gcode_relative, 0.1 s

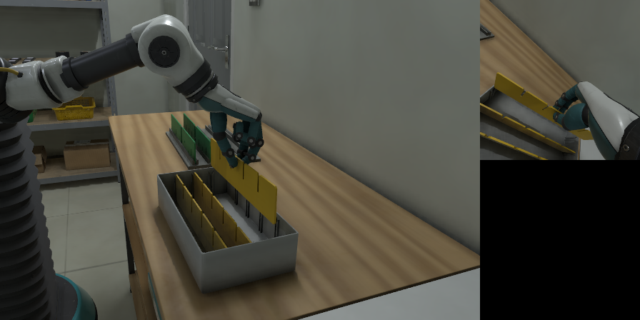R 561 -601 138, 6 -8 -99, 100 0 6, 0, tips 15 40 124, 24 53 126, 6 54 125, -10 42 56, -22 41 51. Base. Camera 329 -1184 375, 35 87 -35, 93 -37 2

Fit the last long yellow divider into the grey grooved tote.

G91 G1 X0.1 Y0.1 Z-1.3
